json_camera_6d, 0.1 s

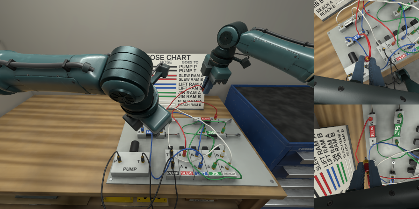R 193 -61 541, -8 64 76, 13 77 -63, 11. L -15 53 373, 12 44 89, 72 58 -38, 11. Base. Head 0 34. Camera 1343, 0 -83 -56
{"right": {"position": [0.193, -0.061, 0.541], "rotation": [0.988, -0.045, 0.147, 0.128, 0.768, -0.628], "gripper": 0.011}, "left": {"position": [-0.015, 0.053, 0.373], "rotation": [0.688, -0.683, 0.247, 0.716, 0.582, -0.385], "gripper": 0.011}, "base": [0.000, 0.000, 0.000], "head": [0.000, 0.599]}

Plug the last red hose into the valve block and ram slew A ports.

{"right": {"position": [0.197, -0.055, 0.549], "rotation": [0.980, 0.107, 0.165, 0.030, 0.749, -0.661], "gripper": 0.000}, "left": {"position": [0.009, 0.065, 0.369], "rotation": [0.596, -0.757, 0.266, 0.792, 0.500, -0.350], "gripper": 0.000}, "base": [0.000, 0.000, 0.000], "head": [0.000, 0.599]}
